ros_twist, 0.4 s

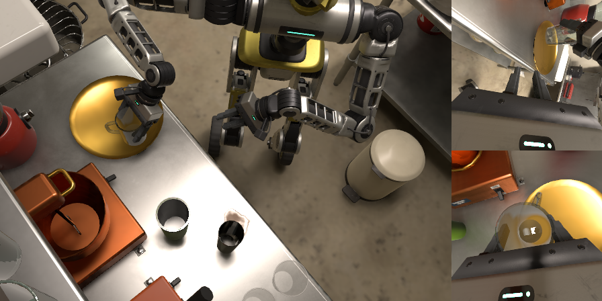R 358 -440 123, 39 -42 -82, -74 -68 0, 77. L 307 -174 129, 6 -78 -63, -40 -59 70, 26. Camera 852 -208 1277, -37 4 -93, -10 99 8

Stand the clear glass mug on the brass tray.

right_twist: {linear: {x: -0.182, y: -0.155, z: 0.005}, angular: {x: 0.00, y: 0.00, z: -0.18}}
right_gripper: {position: 0.067}
left_twist: {linear: {x: -0.046, y: -0.201, z: -0.090}, angular: {x: -0.20, y: 0.59, z: 0.30}}
left_gripper: {position: 0.026}
